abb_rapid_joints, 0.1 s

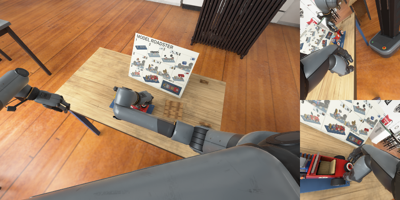R joints 21 7 -53 85 -12 -108 114, 496 -60 93, -1 1 -100, 46 -89 -1, 45, tips 17 16 124, 26 77 125, 6 77 124, -13 40 66. L joints 44 55 -50 54 112 -82 -105, 548 387 104, -1 1 -100, 17 98 0, 11, tips 17 -41 123, 25 -68 125, 6 -68 125, -14 -43 56. Torso joints 795. Base. Head -13 58. Camera 118 -15 735, 52 -12 -85, -22 -98 0
T_ROB_R: MoveAbsJ [21.3,7.4,-52.5,85.5,-11.7,-108.2,113.6], vmax, fine, tool0;
T_ROB_R: g_MoveTo 44.6;
T_ROB_R: Set_thumb [16.6,16.1,123.5];
T_ROB_R: Set_index [26.3,77.1,124.6];
T_ROB_R: Set_middle [5.6,77.3,124.4];
T_ROB_R: Set_ring [-13.1,40.3,66.3];
T_ROB_L: MoveAbsJ [43.9,55.2,-50.3,53.7,112.2,-81.7,-105.4], vmax, fine, tool0;
T_ROB_L: g_MoveTo 10.7;
T_ROB_L: Set_thumb [16.9,-40.9,122.6];
T_ROB_L: Set_index [25.4,-68.0,124.5];
T_ROB_L: Set_middle [5.6,-68.2,124.9];
T_ROB_L: Set_ring [-13.5,-42.6,56.3];
Set_torso [794.6];
Set_base [0.0,0.0,0.0];
Set_head [-12.6,57.7];

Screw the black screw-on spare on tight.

T_ROB_R: MoveAbsJ [21.4,7.5,-52.2,86.5,-11.8,-109.2,113.1], vmax, fine, tool0;
T_ROB_R: g_MoveTo 44.2;
T_ROB_R: Set_thumb [16.3,15.8,123.6];
T_ROB_R: Set_index [26.2,77.4,124.6];
T_ROB_R: Set_middle [5.6,77.7,124.5];
T_ROB_R: Set_ring [-13.2,40.1,66.4];
T_ROB_L: g_MoveTo 10.5;
T_ROB_L: Set_thumb [16.8,-40.8,122.6];
T_ROB_L: Set_index [25.7,-67.3,125.0];
T_ROB_L: Set_ring [-13.4,-42.2,56.3];
Set_head [-12.4,57.6];
